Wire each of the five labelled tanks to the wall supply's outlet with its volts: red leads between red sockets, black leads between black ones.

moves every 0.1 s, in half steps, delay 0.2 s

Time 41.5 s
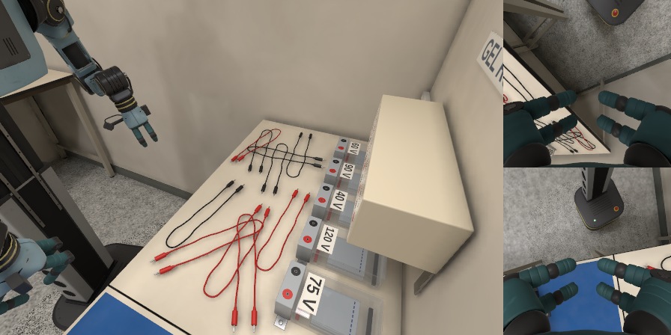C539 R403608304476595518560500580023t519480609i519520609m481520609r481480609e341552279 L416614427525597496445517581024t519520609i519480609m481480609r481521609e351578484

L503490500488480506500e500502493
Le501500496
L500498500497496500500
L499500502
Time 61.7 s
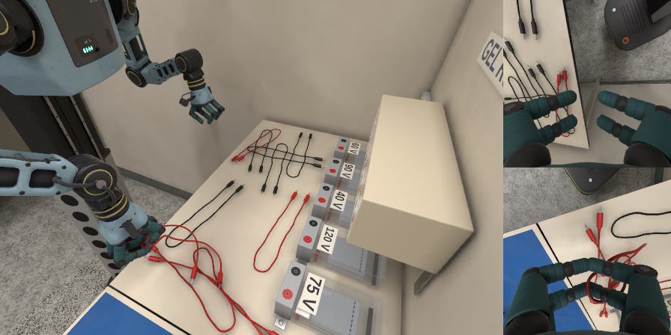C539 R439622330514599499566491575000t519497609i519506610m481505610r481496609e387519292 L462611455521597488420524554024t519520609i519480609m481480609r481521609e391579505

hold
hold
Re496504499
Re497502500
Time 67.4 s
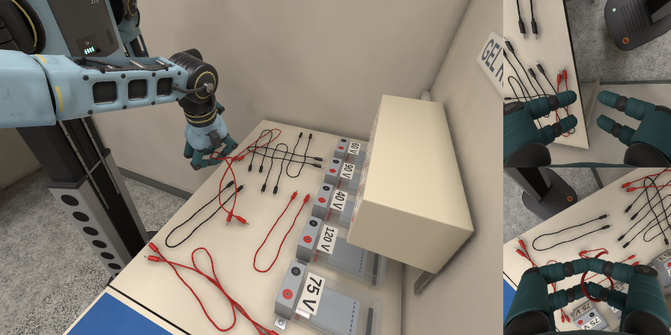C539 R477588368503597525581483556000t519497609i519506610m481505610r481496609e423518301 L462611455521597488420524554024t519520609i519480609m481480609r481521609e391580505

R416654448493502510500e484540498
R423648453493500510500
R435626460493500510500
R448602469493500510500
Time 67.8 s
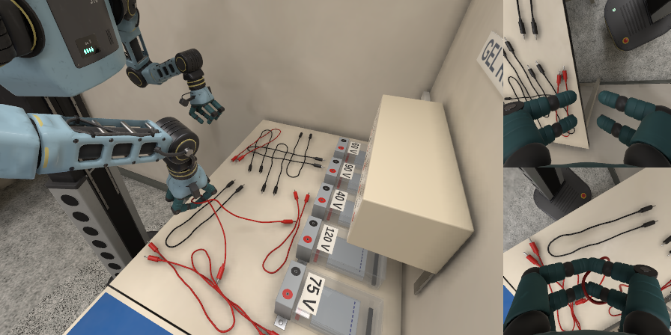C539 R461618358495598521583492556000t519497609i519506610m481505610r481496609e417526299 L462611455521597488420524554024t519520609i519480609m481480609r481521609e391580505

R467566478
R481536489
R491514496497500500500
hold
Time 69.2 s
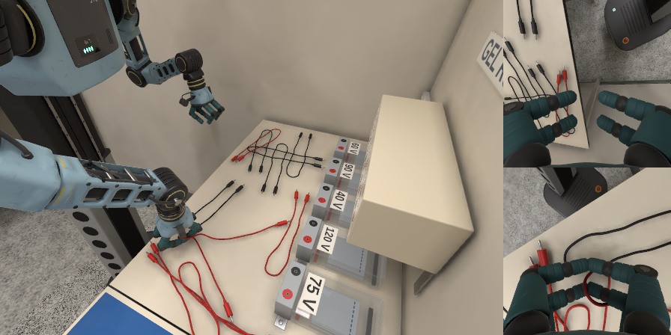C539 R451640351489598516583500556000t519497608i519506610m481505610r481496609e419533301 L462611455521597488420524554024t519520609i519480609m481480609r481521609e391579505

Rt500489501m500514501
R497500500m500506500
R497498500
R497490500i500501500
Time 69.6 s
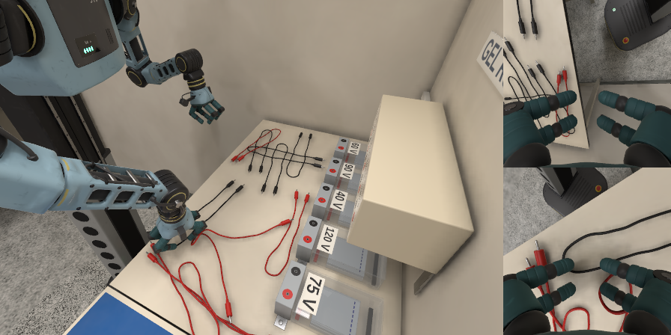C539 R451641351489598516583500556030t519477609i519523610m481525609r481476609e420534302 L462611455521597488420524554024t519520609i519480609m481480609r481521609e391579505

R499478502
R499462502
R499450502
R497434500
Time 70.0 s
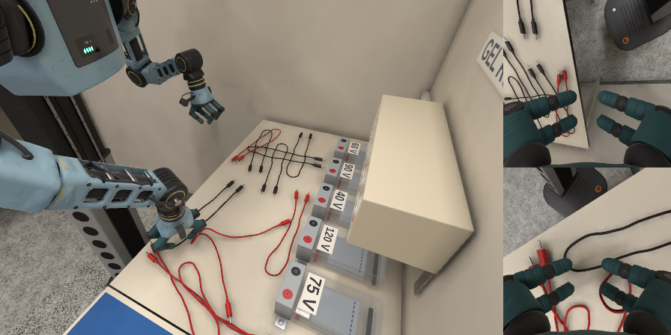C539 R451639351489598516583500556033t519475609i519525610m481525609r481475609e419533301 L462611455521597488420524554024t519520609i519480609m481480609r481521609e391579505

R497428500
R499444502
R499470502
Re504492501
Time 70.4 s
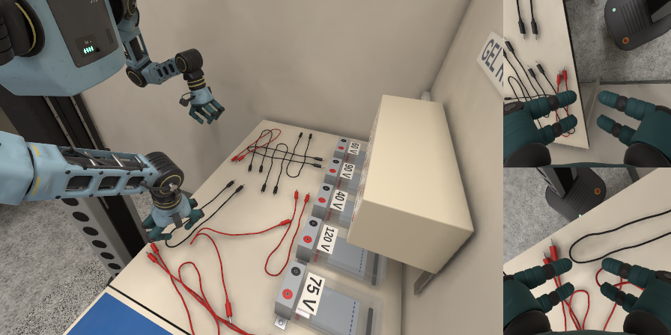C539 R451629350490598516583500556033t519475609i519525610m481525609r481475609e415529298 L462611455521597488420524554024t519520609i519480609m481480609r481521609e391579505

hold
hold
hold
hold
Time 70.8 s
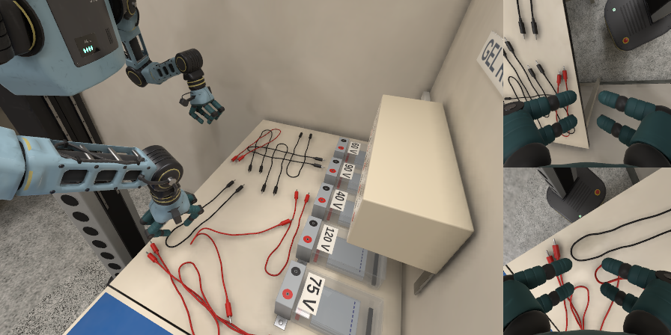C539 R451626351489598516583500556033t519475609i519525610m481525609r481475609e414527297 L462611455521597488420524554024t519520609i519480609m481480609r481521609e391579505

Re487516498
Re477530498
Re465542497
Re464542498
Re464544501
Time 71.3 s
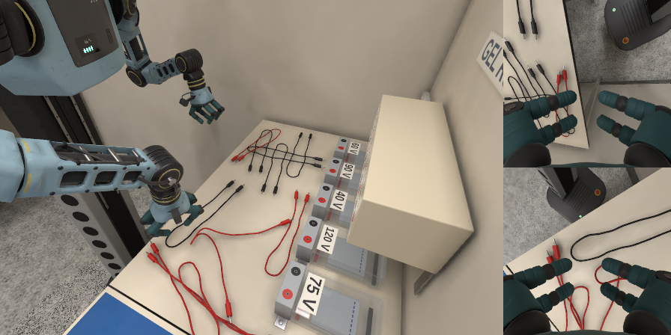C539 R451626351489598516583500556033t519475609i519525610m481525609r481475609e412529297 L462611455521597488420524554024t519520609i519480609m481480609r481521609e391579505

Re465544504
Re465546507
Re464546508
Re463548513
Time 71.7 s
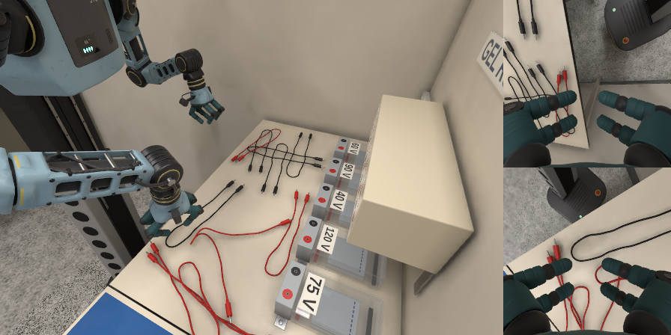C539 R451626351489598516583500556033t519475609i519525610m481525609r481475609e406537297 L462611455521597488420524554024t519520609i519480609m481480609r481521609e391579505

Re461552516
Re459558522
R499500502e456566530
Re452574539
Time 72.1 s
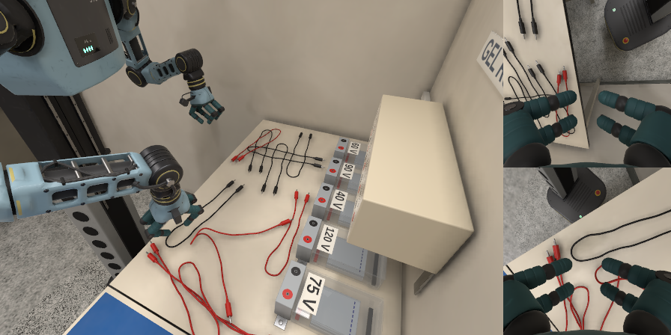C539 R451626351489598516583500556033t519475609i519525610m481525609r481475609e400545299 L462611455521597488420524554024t519520609i519480609m481480609r481521609e391579505

Re449580552
Re449586567
Re450588582
Re455590596
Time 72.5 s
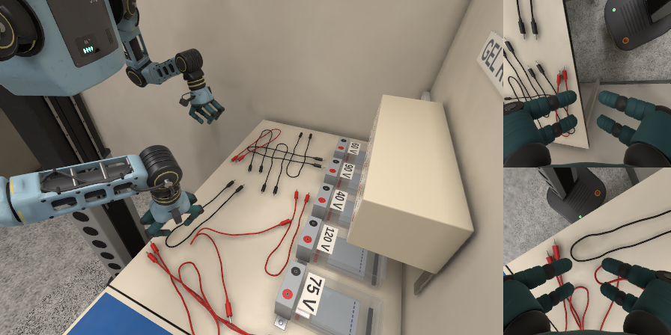C539 R451626351489598517583500556033t519475609i519525610m481525609r481475609e392557305 L462611455521597488420524554024t519520609i519480609m481480609r481521609e391579505

Re462586609
Re475568598
R498498503500500500500
hold
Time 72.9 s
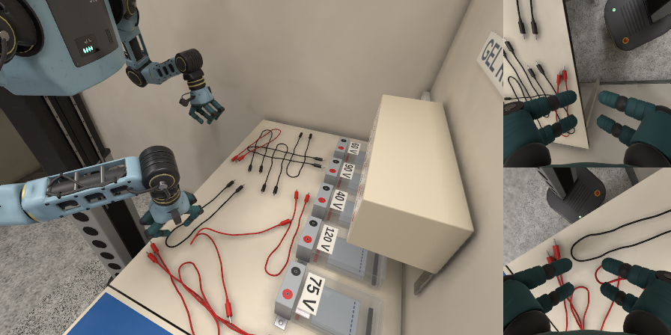C539 R451626350489598517583500556033t519475609i519525610m481525609r481475609e383571320 L462611455521597488420524554024t519520609i519480609m481480609r481521609e391579505

hold
hold
R521498478496504499500t500505500i500496500m500495500r500505500
R544496453492510497500t500503498i500496498m500496498r500504498
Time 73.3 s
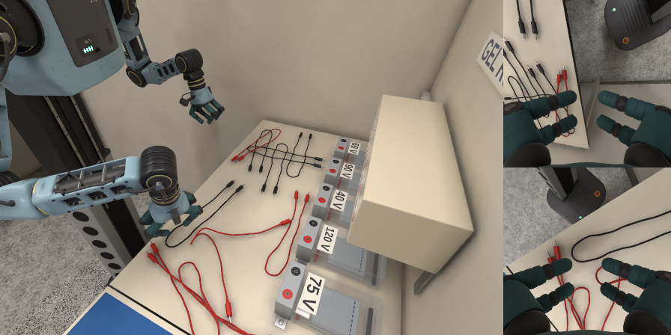C539 R450626351489598517583500556033t519475609i519525610m481525609r481475609e381576327 L462611455521597488420524554024t519520609i519480609m481480609r481521609e391579505

R571496420489518495500t500509494i500486492m500486492r500514492
R589498402486526492500t500503499i500495498m500496499r500504498
R599504389482530491500t500507497i500489494m500490495r500510494
R602510384478534489500t500498502i500505504m500504504r500496504
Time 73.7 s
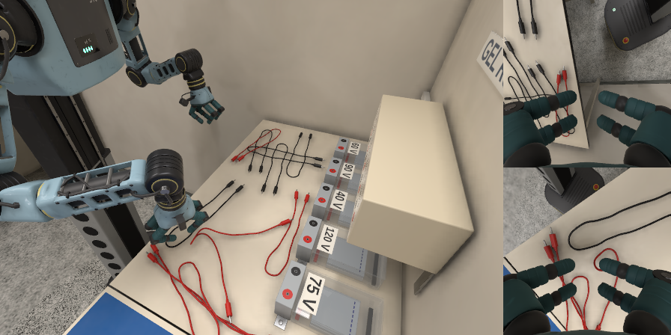C539 R455626346490598515585501553027t519479608i519522609m481521608r481478609e386576326 L462611455521597488420524554024t519520609i519480609m481480609r481521609e391579505

R600524385480532490500
R594538393482528491500i500507504m500506504
R574556416488518493500
R549564444491508496500
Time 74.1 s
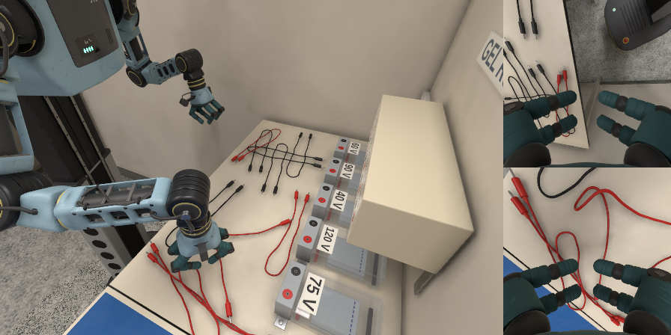C539 R474628325497600505594501535019t519481608i519517607m481517607r481483607e400574324 L462611455521597488420524554024t519520609i519480609m481480609r481521609e391579505

R524550471
hold
hold
hold
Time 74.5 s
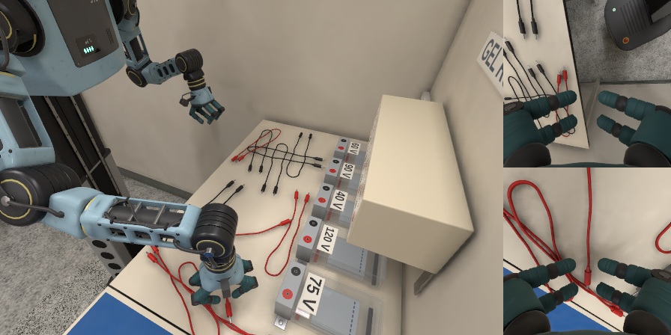C539 R485637313499600501596501527024t519480609i519520609m481520609r481481609e411571326 L462611455521597488420524554024t519520609i519480609m481480609r481521609e391579505

hold
R499508504500508497500
R500520507500514497500
R498530509
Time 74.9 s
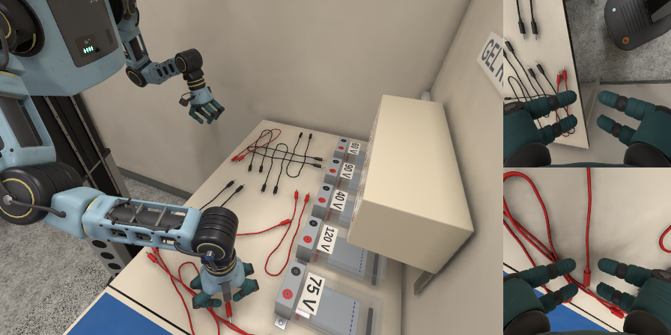C539 R485639312500600500596501528024t519480609i519520609m481520609r481481609e411571326 L462611455521597488420524554024t519520609i519480609m481480609r481521609e391579505

R498532506
R498528503
R499522502
R499514502
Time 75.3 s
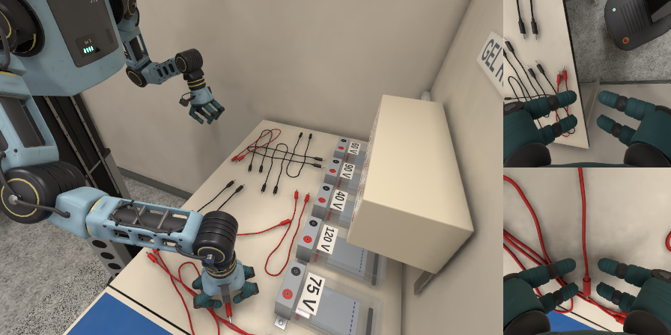C539 R485644313501600500598500522024t519480609i519520609m481520609r481481609e411572328 L462611455521597488420524554024t519520609i519480609m481480609r481521609e391579505

hold
hold
Rt500500501r500499501
Ri500500501
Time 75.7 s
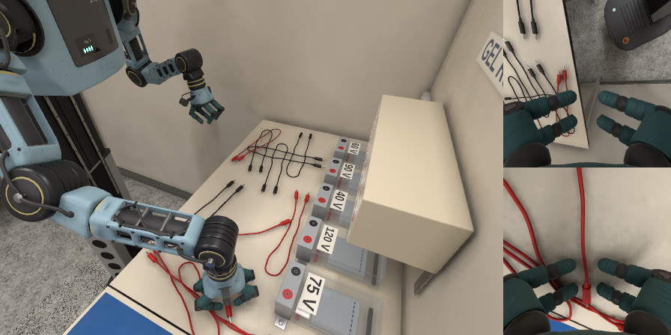C539 R485646313501600499598499521024t519480608i519520609m481520609r481481609e412572328 L461611455521597488420524554024t519520609i519480609m481480609r481521609e391579505

Rt500504501i500496501m500496501r500504501
R499506502
R499508502t500505500i500495500m500495500r500505500
Rt500505500i500495500m500495500r500505500
Ri500495500m500495500r500505500
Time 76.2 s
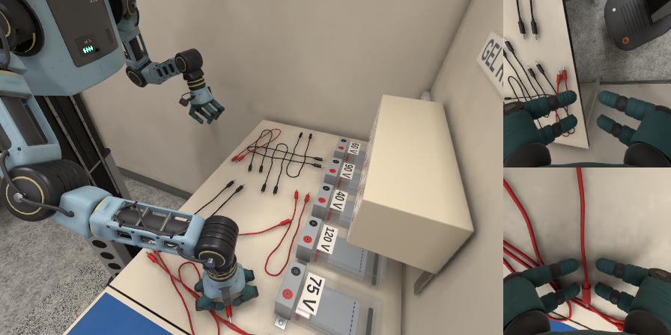C539 R486646313501600499598499522017t519483609i519517609m481517609r481484609e412572328 L462611456521597488420524554024t519520609i519480609m481480609r481521609e391579505

Rt500504501i500496501m500496501
Rt500504501i500496501m500501501r500499501
Rt500504501i500496501
Rt500504501i500496501
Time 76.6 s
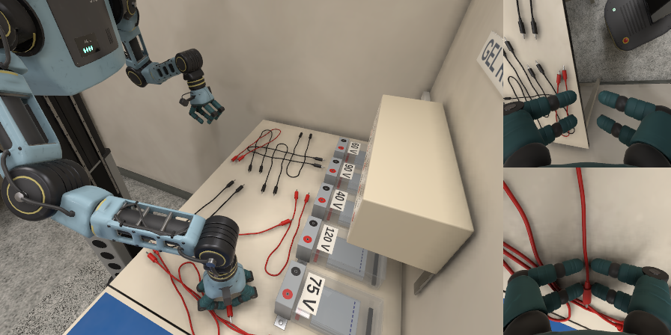C539 R486646313501600499598499522007t519489608i519512608m481513609r481488608e413572328 L462611456521597488420524554024t519520609i519480609m481480609r481521609e391579505

Rt500504501i500496501
Rt500504501i500496501
Rt500505501i500495501
Rt500506496i500490493m500490494r500510494
Rt500512488i500481482m500480483r500520483
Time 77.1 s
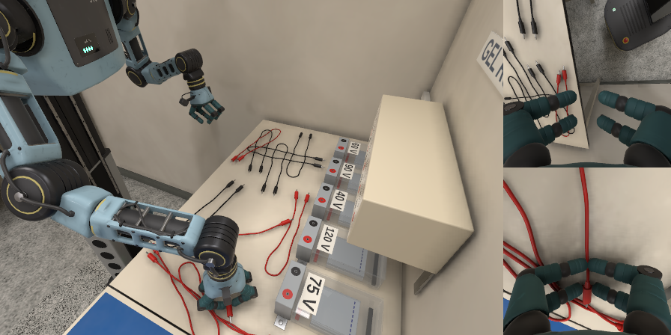C539 R486646313501600500598499522000t519493609i519508609m481514609r481487609e413572328 L462611456521597488420524554024t519520609i519480609m481480609r481521609e391579505

Rt500516482i500476472m500475474r500525474
R497506500t500515484i500478475m500477477r500522477
Rt500513488i500480480m500480482r500520483
Rt500511490i500482483m500483485r500517485
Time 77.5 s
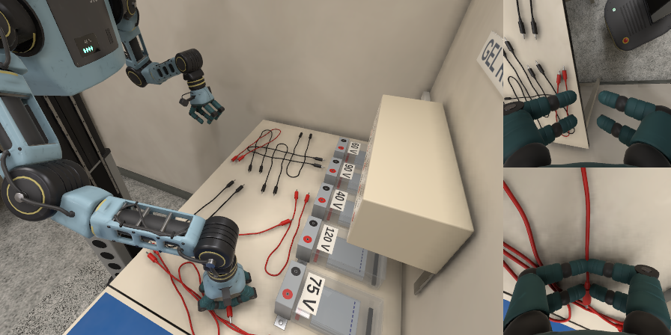C539 R486646313501600499598499521000t519496607i519505607m481510606r481491606e413572329 L462611455521597488420524554024t519520609i519480609m481480609r481521609e391579505

R496502499t500510492i500484486m500485488r500515488
R493482500495492489500t500509494i500486489m500487491r500513491
R491458498489482477500t500507495i500489491m500489493r500511493
R490432503486472458500t500506496i500490493m500492495r500509495e395512475
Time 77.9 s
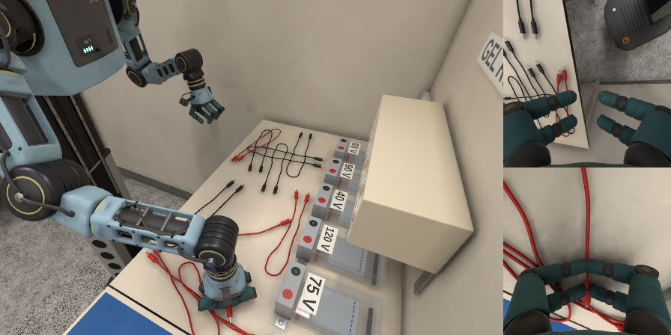C539 R486646313501600499598499522000t519495607i519505607m481509606r481490606e413572328 L462611456521597488420524554024t519520609i519480609m481480609r481521609e391579505

R493416512485466442500i500490492m500491494r500510494
R504412532491468431500t500507495i500489491m500490493r500510493
R519416551500474426500t500508494i500488490m500489492r500511492
R535428568516490425500m500488491r500512491
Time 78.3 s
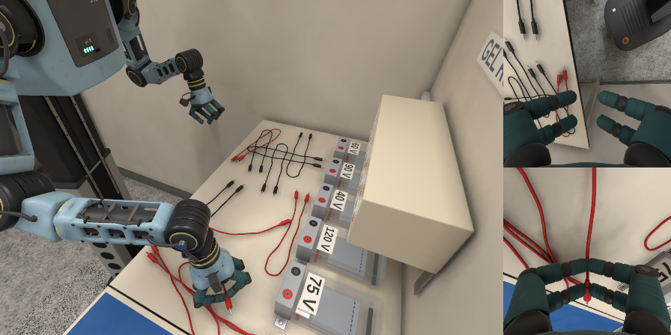C539 R485637313521597494592482535000t519495608i519506608m481510607r481491607e398574325 L462611455521597488419524554024t519520609i519480609m481480609r481521609e391579505

R544438575529504427500i500487489
R549444576543518435500t500509493m500487490r500513490
R550448571551528441500i500486488
R549450566559534449500i500486487m500486489r500514489
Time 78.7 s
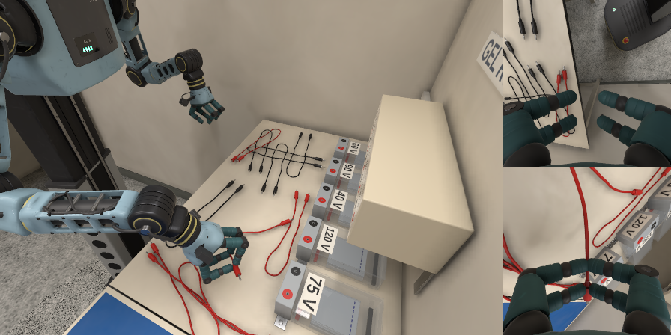C539 R492623325564577504570440537000t519495608i519506608m481510608r481491608e382576327 L462611455521597488420524554024t519520609i519480609m481480609r481521609e391579505

R546450559564538453500t500510492i500485487m500486488r500514488
R545450553568538458500i500485486m500485488
R544452548571538460500t500510491i500484485m500485487r500515487
R544454542573536462500t500511491m500484486
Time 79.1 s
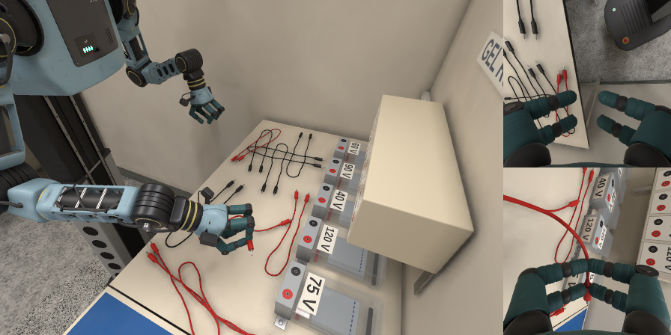C539 R501614336585552511552415499000t519495608i519506608m481510608r481491608e379581339 L462611455521597488420524554024t519520609i519480609m481480609r481521609e391579505

R543456536576534464500r500516486
R543458529576532467500t500511490i500483484r500516485e525510553
R544460525577530470500t500512490i500483483m500483485r500517485
R549466518579526471500i500482482m500483484r500517484
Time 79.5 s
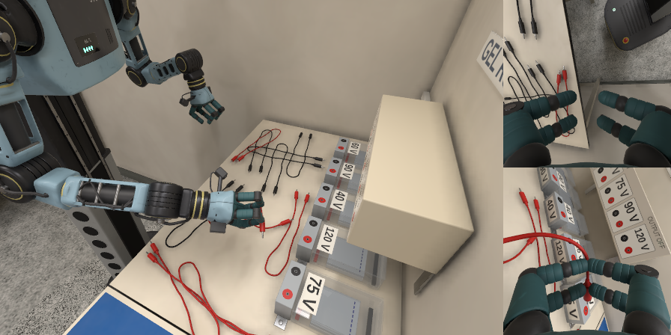C539 R508607343595530510531415457000t519495608i519506608m481509608r481491608e381584351 L462611455521597488420524554024t519520609i519480609m481480609r481521609e391579505

R554470515577522472500t500512489m500482483e541492431
R560488502578520478500i500481481r500518483e561472359
R567504487580518482500t500513488m500481482r500518482e586460360
R572526469578516485500i500481480r500519482e605456398
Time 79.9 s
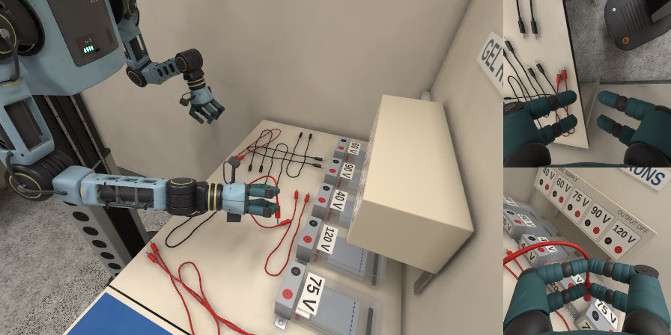C539 R519599347600508502506446416000t519496608i519506608m481509608r481491608e387585353 L462611456521597488420524554024t519520609i519480609m481480609r481521609e391579505

R577538460574514487500m500481481r500519481e613460451
R569548464556510491500t500513487i500480479m500480480
R552554473537506497500t500514487i500480478r500520480
R529542484518502499500m500480479r500520479
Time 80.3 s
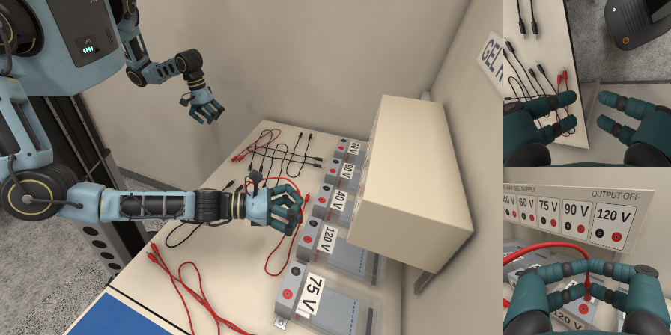C539 R532604342600500495495488401000t519496608i519505608m481509608r481491608e404578334 L462611455521597488420524554024t519520609i519480609m481480609r481521609e391579505

Rt500514486i500479477
Rm500479478r500521478
Rt500515486i500479476
Rt500515485i500478475m500478477r500521477
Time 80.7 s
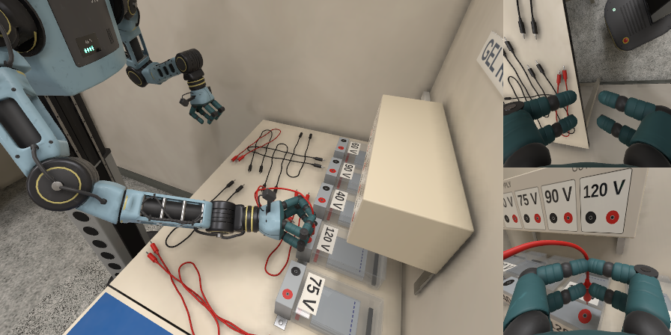C539 R537611339600499493493500400000t519496608i519505608m481509608r481491608e415574334 L462611455521597488420524554024t519520609i519480609m481480609r481521609e391579505

Rm500478476r500522476
R499500502
R498506506498500509500
R497514510497500520500
R496522512497500520500
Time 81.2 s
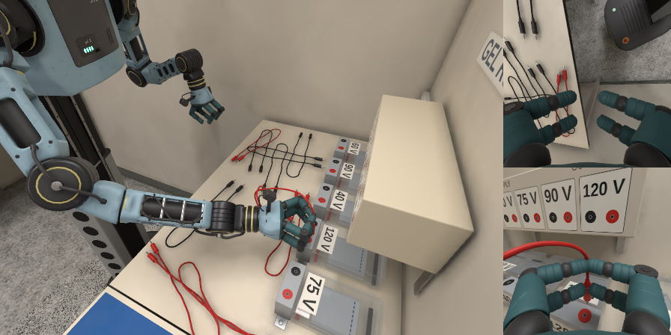C539 R537611339600500493493500400000t519496608i519505608m481509608r481491608e416574334 L462611455521597488420524554024t519520609i519480609m481480609r481521609e391579505

R496524509
R498522503
R499518502
hold
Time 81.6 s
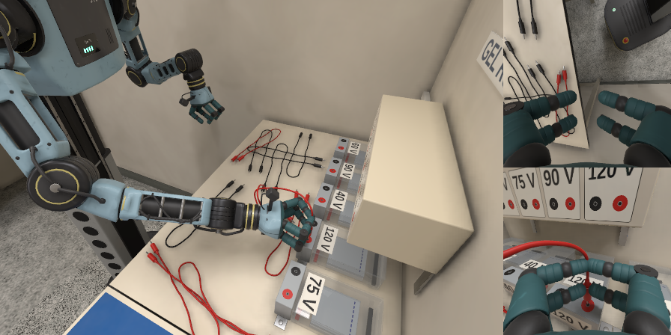C539 R537615341599509493493498400000t519496608i519505608m481509608r481491608e414576336 L462611455521597488420524554024t519520609i519480609m481480609r481521609e391579505

hold
R497502500
hold
hold
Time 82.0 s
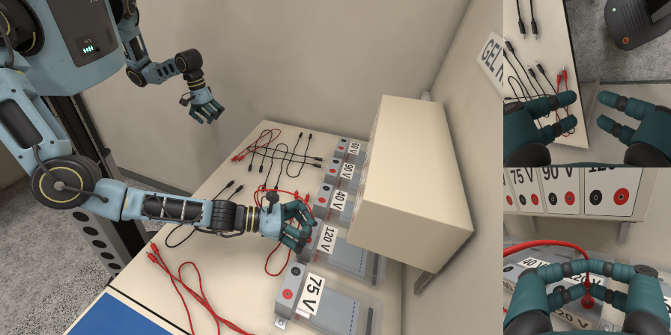C539 R537616341599509493493498400000t519496608i519505608m481509608r481491608e415575337 L462611455521597488420524554024t519520609i519480609m481480609r481521609e391579505

hold
R497506500
R499508502
hold
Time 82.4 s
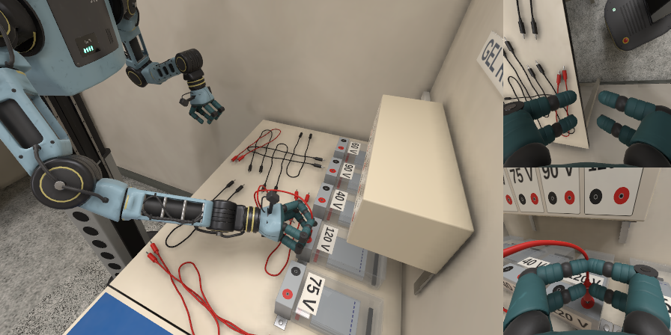C539 R537617341599510493493498400000t519496608i519505608m481509608r481491608e415575337 L462611455521597488420524554024t519520609i519480609m481480609r481521609e391579505

R499504502
hold
hold
hold
